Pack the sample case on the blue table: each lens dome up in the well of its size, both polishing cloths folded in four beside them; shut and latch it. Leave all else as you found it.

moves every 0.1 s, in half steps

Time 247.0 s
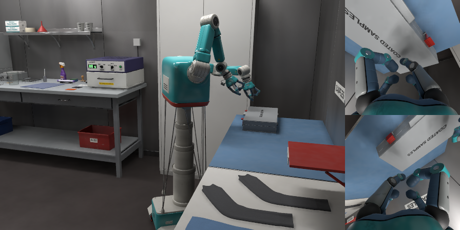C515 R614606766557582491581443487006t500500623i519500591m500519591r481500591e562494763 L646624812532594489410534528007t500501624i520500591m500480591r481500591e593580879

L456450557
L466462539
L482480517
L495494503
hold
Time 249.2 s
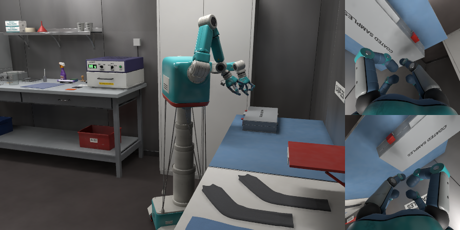C515 R614606766557582491581443487006t500500623i519500591m500519591r481500591e559494765 L640618820532594489410534528006t500500623i520500591m500480591r481500591e590577890

done
